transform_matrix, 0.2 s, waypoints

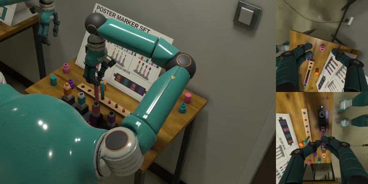R 388 34 222, 1 0 -100, -99 17 -1, 2, tips 0 -11 145, 12 5 146, -12 12 146. L 566 384 172, 0 0 -100, 100 8 0, 51, tips 0 35 145, 12 -33 147, -12 -34 147. Base. Camera -436 -502 1069, 67 30 -67, 47 -88 7
right matrix: -0.166 -0.986 0.007 0.388 -0.986 0.166 0.004 0.034 -0.005 -0.007 -1.000 0.222; gripper: 0.002; thumb: 0.000 -0.011 0.145; index: 0.012 0.005 0.146; middle: -0.012 0.012 0.146
left matrix: -0.084 0.996 0.003 0.566 0.996 0.084 0.003 0.384 0.003 0.003 -1.000 0.172; gripper: 0.051; thumb: 0.000 0.035 0.145; index: 0.012 -0.033 0.147; middle: -0.012 -0.034 0.147
base: 0.000 0.000 0.000

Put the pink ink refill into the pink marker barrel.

right matrix: -0.166 -0.986 0.002 0.388 -0.986 0.166 0.004 0.034 -0.004 -0.001 -1.000 0.221; gripper: 0.000; thumb: 0.000 -0.001 0.140; index: 0.012 0.001 0.144; middle: -0.012 0.002 0.142
left matrix: -0.084 0.996 0.003 0.566 0.996 0.084 0.004 0.384 0.003 0.003 -1.000 0.172; thumb: 0.000 0.034 0.145; index: 0.012 -0.034 0.147
